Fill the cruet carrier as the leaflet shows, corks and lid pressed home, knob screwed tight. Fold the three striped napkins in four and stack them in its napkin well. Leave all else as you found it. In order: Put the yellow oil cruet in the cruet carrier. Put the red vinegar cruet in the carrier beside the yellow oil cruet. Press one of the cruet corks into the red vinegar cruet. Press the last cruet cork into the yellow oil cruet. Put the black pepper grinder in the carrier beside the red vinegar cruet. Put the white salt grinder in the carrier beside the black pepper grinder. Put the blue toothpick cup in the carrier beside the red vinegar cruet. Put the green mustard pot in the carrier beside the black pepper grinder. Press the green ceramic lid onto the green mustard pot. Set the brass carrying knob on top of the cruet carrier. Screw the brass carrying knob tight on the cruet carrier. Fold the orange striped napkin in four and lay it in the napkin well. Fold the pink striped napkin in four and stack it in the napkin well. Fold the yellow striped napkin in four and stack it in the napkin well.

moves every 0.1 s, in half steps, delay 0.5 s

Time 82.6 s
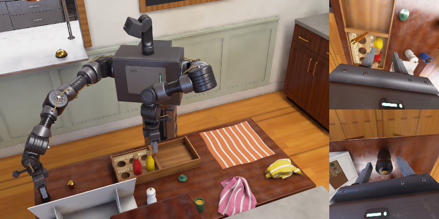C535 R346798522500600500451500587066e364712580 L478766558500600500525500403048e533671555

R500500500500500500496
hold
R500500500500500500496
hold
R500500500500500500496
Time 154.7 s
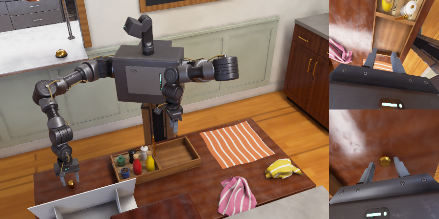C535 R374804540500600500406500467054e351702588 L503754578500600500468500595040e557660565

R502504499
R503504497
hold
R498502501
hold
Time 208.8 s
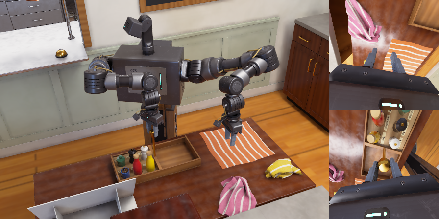C535 R476762579499600499436500577032e417682575 L566755552500600500467500594040e607672595

R500500500499590498500
R500500500499590498500
R500500500499590498500
R500500500499582498500
R500500500499550498500
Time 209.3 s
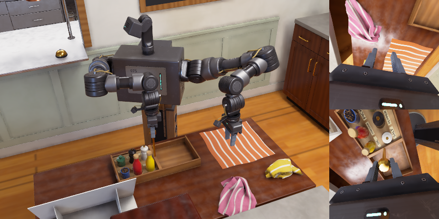C535 R476762579498600500505500600032e417685574 L566755552500600500467500594040e607672595

R500500500499520498500
hold
hold
R500500500500500500518
hold
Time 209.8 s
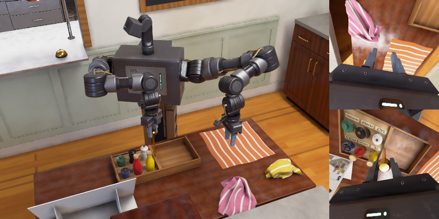C535 R476762579499600501565500576032e417685574 L566755552500600500467500594040e607672595

hold
hold
hold
hold
R498500501500486500500
R498500501500440500500
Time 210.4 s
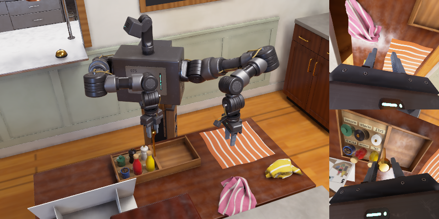C535 R476762579499600501566500575050e417685574 L566755552500600500467500594040e607672595

R500500500500396500500
R499498498500370500500
R500498500498364501500
R500498500498364501500
R498500501498364501500
R498500501501364502500
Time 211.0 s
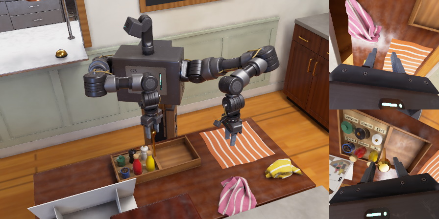C535 R476762579499600500547500588050e417684574 L566755552500600500467500594040e607672595

R499500498500364500500
R500500500500364500500
R500500500498364501500
R501500502498364501500
R500500500498364501500
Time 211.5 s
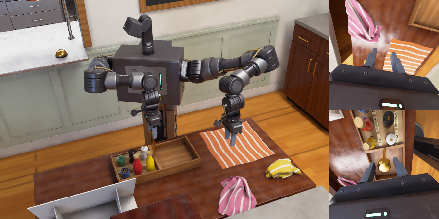C535 R476762579499600498442501581050e417680576 L566755552500600500467500594040e607672595

R500500500500364500500
R500498500500378500500
R500500500500424500500
hold
R498500501
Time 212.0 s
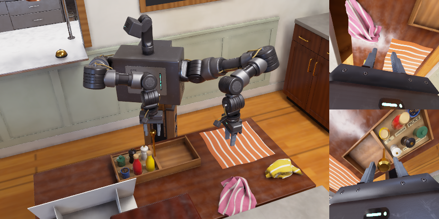C535 R476762579500600498402500482050e417676577 L566755552500600500467500594040e607672595

R498500501500500500500
hold
hold
R500500500500500500496
hold
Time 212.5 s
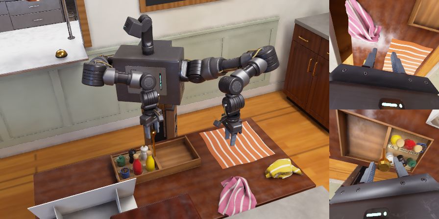C535 R476762579502600498434500425050e416674578 L566755552500600500467500594040e607672595

hold
R500498500500500500496
hold
R500500500500500500496
R498500501
R498500501500500500496
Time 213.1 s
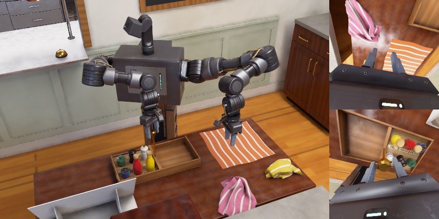C535 R476762579502600498434500425046e416674578 L566755552500600500467500594040e607672595

hold
R500500500500500500496
hold
R500500500500500500496
hold
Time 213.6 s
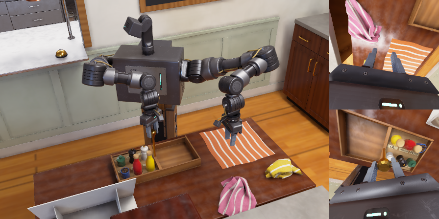C535 R476762579501600498434500425035e416674578 L566755552500600500467500594040e607672595

R500500500500500500496
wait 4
R500500500500510500500
R500500500500540500500
R500500500500570500500
R500500500500588500500
R500500500500590500500
R500500500500590500500
